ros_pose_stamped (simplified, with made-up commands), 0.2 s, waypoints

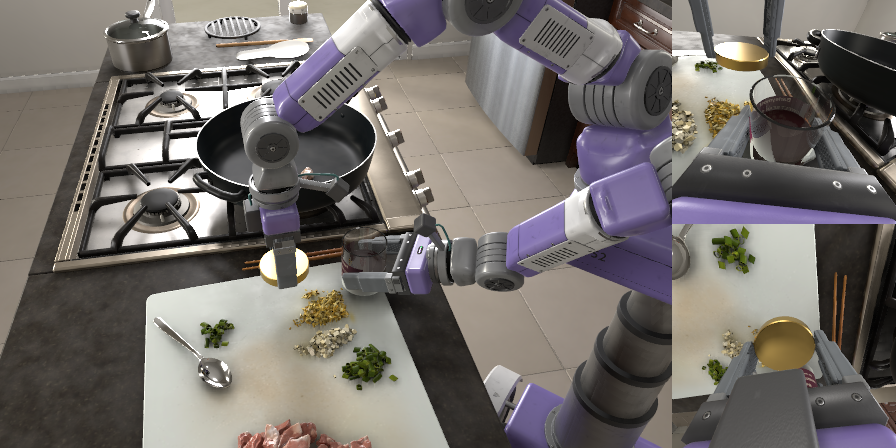R 431 -505 97, -1 0 -100, -67 -75 0, 75. L 330 -430 53, 27 -92 -29, -96 -29 0, 75. Camera 894 -72 691, -62 -45 -64, -58 82 -1
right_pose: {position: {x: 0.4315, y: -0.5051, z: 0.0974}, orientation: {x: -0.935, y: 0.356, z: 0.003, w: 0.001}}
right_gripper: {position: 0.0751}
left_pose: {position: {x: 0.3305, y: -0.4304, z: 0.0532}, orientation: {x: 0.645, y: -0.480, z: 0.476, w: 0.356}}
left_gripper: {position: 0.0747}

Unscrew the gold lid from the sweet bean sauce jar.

right_pose: {position: {x: 0.4495, y: -0.5193, z: 0.0734}, orientation: {x: -0.838, y: 0.546, z: -0.001, w: -0.001}}
right_gripper: {position: 0.0657}
left_pose: {position: {x: 0.3306, y: -0.4307, z: 0.0532}, orientation: {x: 0.644, y: -0.481, z: 0.476, w: 0.357}}
left_gripper: {position: 0.0650}
